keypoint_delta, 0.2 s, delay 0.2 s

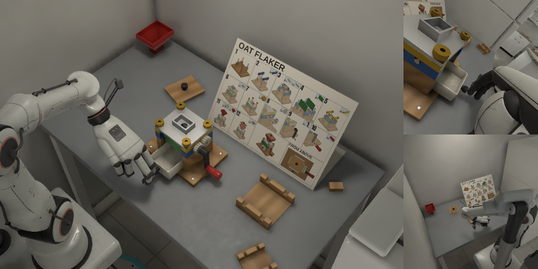R -226 1202 845, 2 100 0, 74 -1 -67, 98, tips 22 7 177, 34 126 178, 9 126 178, -14 57 94, -31 56 84. Base. Camera 2101, -1 78 63, 100 2 0

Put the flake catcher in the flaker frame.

R517501522501498498494501504t500500500i500500500m500500500r500500499l500500499 B500500500
